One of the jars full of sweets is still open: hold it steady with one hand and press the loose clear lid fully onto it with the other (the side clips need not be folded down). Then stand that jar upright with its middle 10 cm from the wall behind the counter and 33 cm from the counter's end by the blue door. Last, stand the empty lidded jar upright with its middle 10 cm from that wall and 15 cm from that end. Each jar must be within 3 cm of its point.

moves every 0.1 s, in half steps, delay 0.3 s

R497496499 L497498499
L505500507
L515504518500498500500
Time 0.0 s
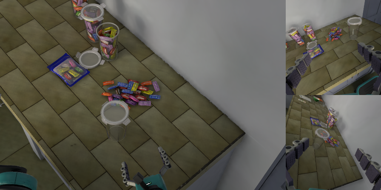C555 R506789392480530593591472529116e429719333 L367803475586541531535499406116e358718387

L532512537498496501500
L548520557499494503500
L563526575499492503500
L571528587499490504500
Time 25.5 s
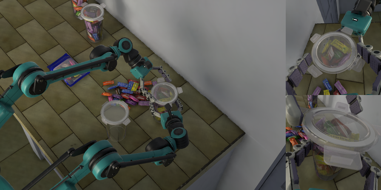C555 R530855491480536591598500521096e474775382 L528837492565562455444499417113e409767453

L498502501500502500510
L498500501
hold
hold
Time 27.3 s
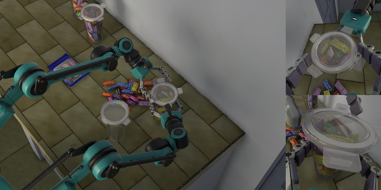C555 R530855491480535591598500521096e474775382 L528838492565561455443500418116e410768453

L491462503
L504458494500500500460
L513464489500500500460
L513476489500500500460
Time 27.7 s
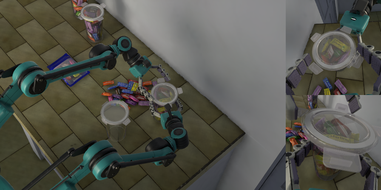C555 R530855491480535591598500521096e474775382 L526836493565561455443500418116e408766453

L511490490
L507498491500500500469
L506506492
L501512496
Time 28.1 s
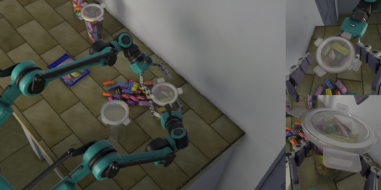C555 R530855491480535591598500521096e474775382 L528830492564562455443499418100e408765452

L499514498
L497512499
L497510499
L497508499
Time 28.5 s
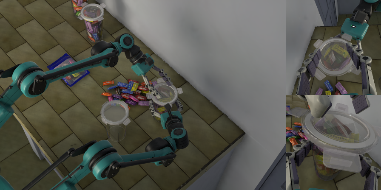C555 R530855491480535591598500521096e474775382 L529832491564562455443499418070e409765452

hold
hold
L494490502
L489472506501498502520
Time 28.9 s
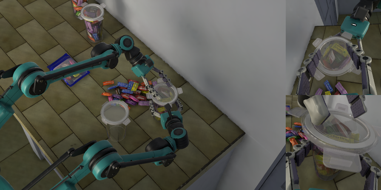C555 R530855491480535591598500521096e474775382 L529833491565561455443500418070e409766452

L474448516
L456426526500498500540
L435418538499496498538
L422418545499488498522
